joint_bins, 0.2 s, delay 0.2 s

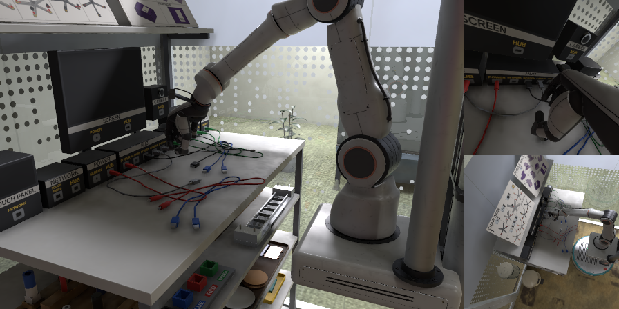R joints 14 11 113 -22 19 35, 670 -136 45, 14 14 -98, 81 -58 3, 17, tips 24 40 154, 25 94 157, 9 62 106, -14 57 94, -31 56 85. Torso joints 442. Base. Camera 2 884 415, 39 -87 -30, -91 -41 -1

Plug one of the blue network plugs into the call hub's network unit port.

134 129 127 178 134 59 31 128 128 128 128 128 128 128 128 128 128 128 128 128 128 128 128 128 128 128
